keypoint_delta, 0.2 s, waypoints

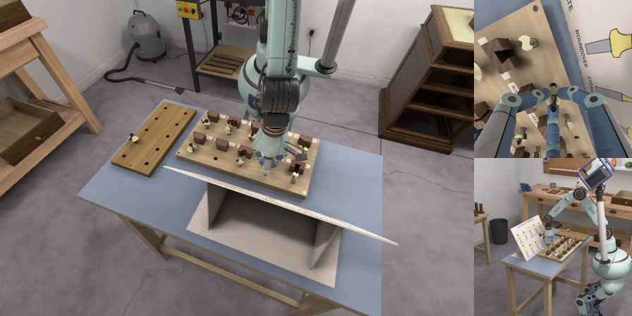R 88 560 404, 0 100 -1, -96 0 -29, 14, tips 0 -14 146, 13 8 146, -13 8 146. Base. Camera 612, -1 79 61, 100 1 0

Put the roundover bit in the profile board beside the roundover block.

R501501499485500497511500505t500510495i487494493m512492493 B500500500
